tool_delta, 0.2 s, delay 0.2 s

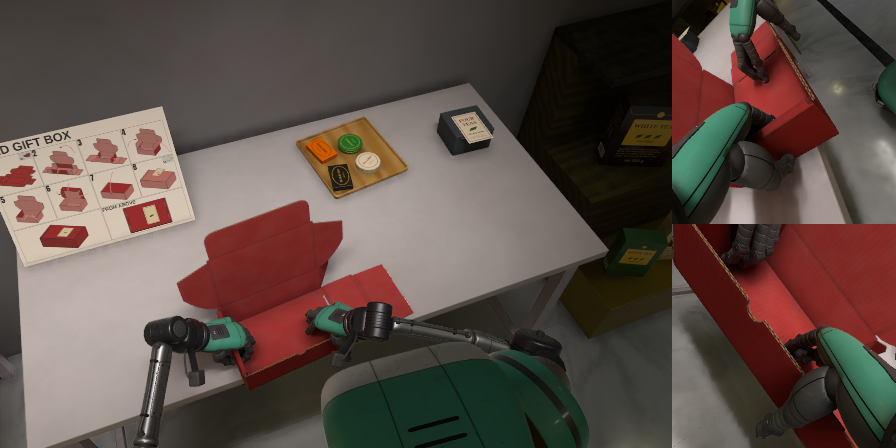R -1 1159 580, -1 100 -1, -78 0 63, 94, tips 15 -7 125, 21 102 125, 3 102 122, -12 98 122, -28 98 106. L -204 1151 534, -1 100 -1, -88 -1 -47, 4, tips 16 -43 121, 21 -62 124, 4 -64 123, -12 -67 121, -27 -72 109. Base. Camera 1174, 1 78 62, 100 -1 0

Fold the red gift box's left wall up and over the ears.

R500497517508502499499t500501500i500500499m502498503r500500500l500500501 L498495497506500500496t503473486i499515495m501506498r500504499l500503500 B500500500
